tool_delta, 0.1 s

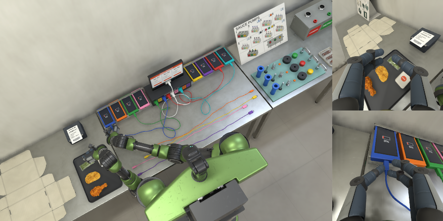R -545 1785 740, -25 50 83, 81 -36 46, 9, tips 0 -14 147, 12 17 146, -12 6 141. L -628 1606 498, -85 52 3, 20 28 94, 17, tips 0 18 145, 12 -16 146, -12 -16 147. Base. Camera 2608, -9 90 43, 100 10 0

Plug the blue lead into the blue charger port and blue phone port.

R500500500500501500497t500499500i500501500m500501500 L500501501500500500504t500502500i500498500m500498500 B500500500
